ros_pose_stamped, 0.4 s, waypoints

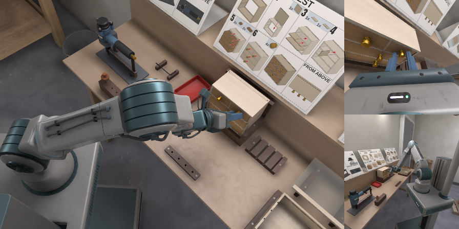R 283 -572 166, 40 -84 -38, -54 -55 64, 25. Base. Camera -240 -341 1030, 51 -2 -86, 4 -100 4
pose: {position: {x: 0.2831, y: -0.5716, z: 0.1659}, orientation: {x: 0.817, y: -0.148, z: 0.324, w: 0.453}}
gripper: {position: 0.0246}
base: {forward: 0.0000, left: 0.0000, turn_left: 0.000}

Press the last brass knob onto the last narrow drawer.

pose: {position: {x: 0.2478, y: -0.5376, z: 0.2097}, orientation: {x: 0.817, y: -0.149, z: 0.325, w: 0.453}}
gripper: {position: 0.0458}
base: {forward: 0.0000, left: -0.0001, turn_left: 0.000}
